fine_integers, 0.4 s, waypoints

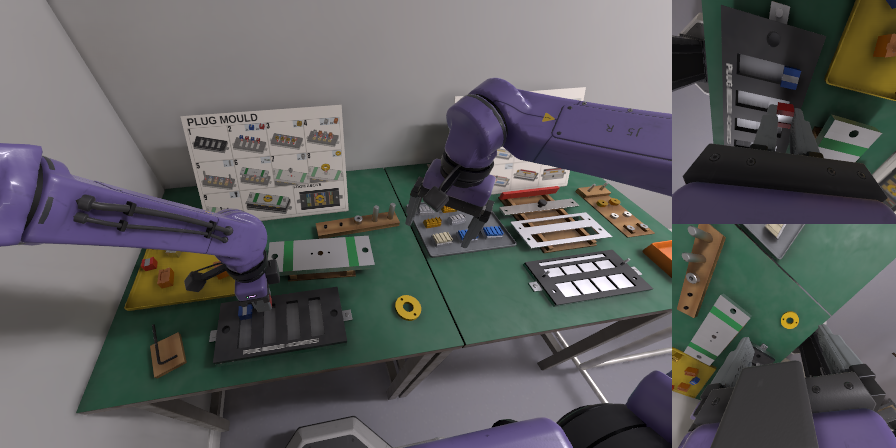R 420 -255 221, 0 0 -100, -65 -76 0, 94. L 407 93 73, 0 0 -100, 100 4 0, 21. Base. Camera 127 -14 596, 66 -11 -74, -17 -99 0
41954,-25479,22076,-29492,10808,-61,9400,40725,9271,7288,21752,22639,49,2136,0,0,0

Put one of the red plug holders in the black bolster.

41984,-25467,22065,-29493,10808,-58,9400,40374,8853,6386,22236,22159,27,39,0,0,-4
